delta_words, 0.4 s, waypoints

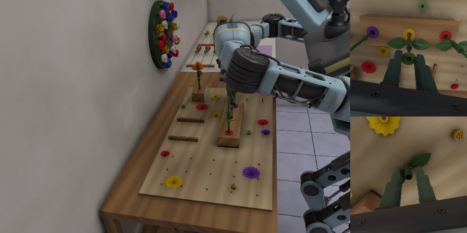R 191 691 1280, 0 100 0, 71 -1 70, 23. L 158 546 1057, 0 100 1, -42 1 -91, 21. Base. Camera 1545, -5 53 85, 99 10 0

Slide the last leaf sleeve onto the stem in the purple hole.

R right 0 close 15 L down 29 close 6
